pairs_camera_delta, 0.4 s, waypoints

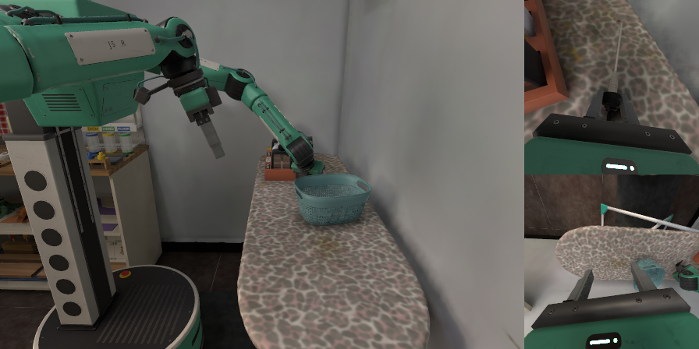R -94 -58 635, 34 85 40, -21 -34 92, 71. L 203 22 1206, 36 49 79, 84 19 -50, 31. Base. Camera 1170, -1 -94 -35

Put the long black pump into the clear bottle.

R: position x=+0 y=+0 z=+0 | L: position x=-9 y=-152 z=-40 rotation rx=-6.8 ry=-5.9 rz=-10.6 grip=-9 | base forward=+0 left=+0 turn_left=+0.0
